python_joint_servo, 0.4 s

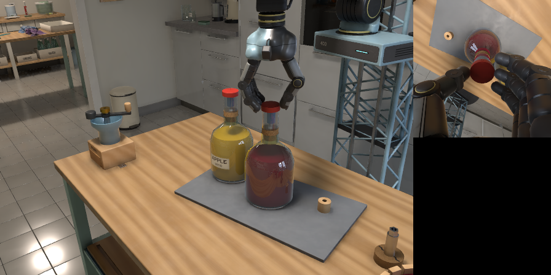R joints -9 56 46 66 142 -73 -84, 774 432 294, -2 -1 -100, 72 -69 -1, 42, tips 0 -33 176, 30 29 178, 0 32 178, -30 30 178. Torso joints 590. Camera 1283 1158 600, -38 -83 -42, -90 43 -5
arm.servo_j([-0.150, 0.984, 0.801, 1.156, 2.474, -1.275, -1.469])
arm.gripper.move(0.042)
arm.move_thumb(0.000, -0.033, 0.176)
arm.move_index(0.030, 0.029, 0.178)
arm.move_middle(0.000, 0.032, 0.178)
arm.move_ring(-0.030, 0.030, 0.178)
torso.move(0.590)

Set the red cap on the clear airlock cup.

arm.gripper.move(0.044)
arm.move_thumb(0.000, -0.034, 0.176)
arm.move_index(0.030, 0.031, 0.178)
arm.move_middle(0.000, 0.033, 0.178)
arm.move_ring(-0.030, 0.031, 0.178)
